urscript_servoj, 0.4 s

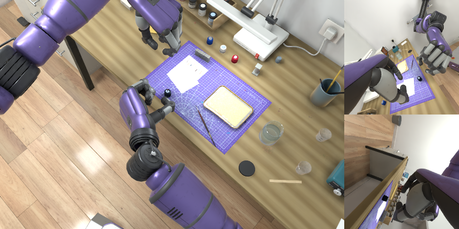R joints 48 11 -71 105 -11 -57 -19, 799 135 90, 92 -12 -37, 13 99 0, 25, tips 28 45 196, 29 118 198, 11 76 130, -17 70 116, -37 68 104. L joints 78 13 -37 40 85 -97 -76, 928 191 166, -3 -13 -99, 13 98 -13, 10, tips 29 -56 195, 31 -109 198, 10 -76 130, -17 -70 116, -38 -68 104. Torso joints 394. Camera 325 -159 1078, 39 19 -90, 46 -89 1
servoj([0.8415, 0.1989, -1.2356, 1.8349, -0.1867, -0.9985, -0.3327]) # right
rq_move(217) # right
set_thumb([0.028, 0.045, 0.196]) # right
set_index([0.029, 0.118, 0.198]) # right
set_middle([0.011, 0.076, 0.130]) # right
set_ring([-0.017, 0.070, 0.116]) # right
set_little([-0.037, 0.068, 0.104]) # right
servoj([1.3561, 0.2286, -0.6479, 0.6948, 1.4903, -1.6974, -1.3349]) # left
rq_move(240) # left
set_thumb([0.029, -0.056, 0.195]) # left
set_index([0.031, -0.109, 0.198]) # left
set_middle([0.010, -0.076, 0.130]) # left
set_ring([-0.017, -0.070, 0.116]) # left
set_little([-0.038, -0.068, 0.104]) # left
set_torso([0.394])

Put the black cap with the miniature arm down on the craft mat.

halt
